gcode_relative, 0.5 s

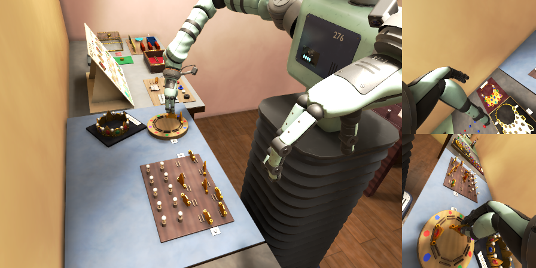R 386 -321 86, 1 0 -100, 51 86 1, 0, tips 13 32 104, 20 44 106, 6 47 105. L 420 373 462, 0 0 -100, -100 0 0, 81, tips 13 10 103, 18 -89 104, 3 -90 105. Base. Camera 615 533 651, -31 -73 -61, -94 34 6

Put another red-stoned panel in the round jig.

T1 G91 G1 X-3.2 Y-52.1 Z-18.8 A0.6 B-0.3 C11.0 S0.1
T2 G91 G1 X0.3 Y-1.2 Z0.1
